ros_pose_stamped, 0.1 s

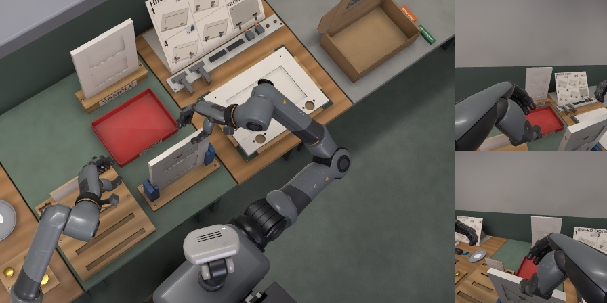R 384 -240 376, 11 62 -78, 99 -12 4, 40, tips 17 19 124, 26 75 124, 6 75 124, -15 76 121. L 439 -13 370, -6 -67 -74, -98 17 -7, 31, tips 17 -23 124, 26 -71 124, 6 -71 125, -15 -71 121. Base. Camera -44 216 1929, 19 -30 -94, -70 -71 8
right_pose: {position: {x: 0.3840, y: -0.2395, z: 0.3763}, orientation: {x: -0.702, y: -0.629, z: -0.261, w: 0.208}}
right_gripper: {position: 0.0401}
right_thumb: {thumb_x: 0.0170, thumb_y: 0.0186, thumb_z: 0.1237}
right_index: {index_x: 0.0261, index_y: 0.0749, index_z: 0.1244}
right_middle: {middle_x: 0.0056, middle_y: 0.0754, middle_z: 0.1245}
right_ring: {ring_x: -0.0151, ring_y: 0.0755, ring_z: 0.1212}
left_pose: {position: {x: 0.4388, y: -0.0130, z: 0.3701}, orientation: {x: 0.592, y: -0.721, z: 0.258, w: 0.252}}
left_gripper: {position: 0.0315}
left_thumb: {thumb_x: 0.0169, thumb_y: -0.0231, thumb_z: 0.1235}
left_index: {index_x: 0.0257, index_y: -0.0709, index_z: 0.1245}
left_middle: {middle_x: 0.0056, middle_y: -0.0712, middle_z: 0.1246}
left_ring: {ring_x: -0.0147, ring_y: -0.0711, ring_z: 0.1211}
base: {forward: 0.0000, left: 0.0000, turn_left: 0.000}

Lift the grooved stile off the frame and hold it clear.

right_pose: {position: {x: 0.3841, y: -0.2394, z: 0.3763}, orientation: {x: -0.702, y: -0.629, z: -0.261, w: 0.208}}
right_gripper: {position: 0.0402}
right_thumb: {thumb_x: 0.0170, thumb_y: 0.0183, thumb_z: 0.1237}
right_index: {index_x: 0.0260, index_y: 0.0750, index_z: 0.1244}
right_middle: {middle_x: 0.0056, middle_y: 0.0752, middle_z: 0.1246}
right_ring: {ring_x: -0.0152, ring_y: 0.0754, ring_z: 0.1212}
left_pose: {position: {x: 0.4387, y: -0.0130, z: 0.3701}, orientation: {x: 0.592, y: -0.721, z: 0.258, w: 0.252}}
left_thumb: {thumb_x: 0.0170, thumb_y: -0.0227, thumb_z: 0.1236}
left_index: {index_x: 0.0258, index_y: -0.0704, index_z: 0.1246}
left_middle: {middle_x: 0.0056, middle_y: -0.0714, middle_z: 0.1247}
left_ring: {ring_x: -0.0148, ring_y: -0.0711, ring_z: 0.1211}
